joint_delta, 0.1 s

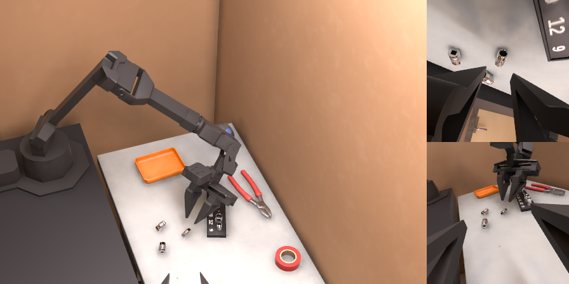R joints 61 22 137 170 63 0, 261 -40 916, 34 94 -10, 94 -33 7, 66. L joints 30 37 86 34 84 -134, 356 171 845, -59 -30 -75, 48 -88 -2, 26. Camera -40 -870 2215, 28 65 -70, 93 -36 3

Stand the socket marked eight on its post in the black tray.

L501501501500495498500
